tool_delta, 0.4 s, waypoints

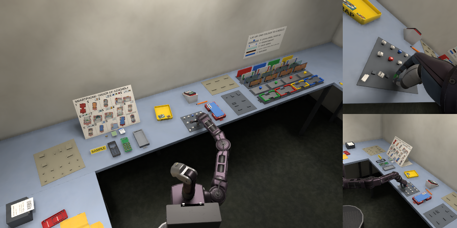R 210 1422 1283, 0 100 3, -4 -3 100, 4, tips 13 26 104, 13 48 105, 6 37 56, -8 35 49, -18 34 45. Base. Camera 2276, 1 72 70, 100 -1 0

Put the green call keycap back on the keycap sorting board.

R499509500500501476496t501507498i501495498m500500500r500500500l500500500 B500500500
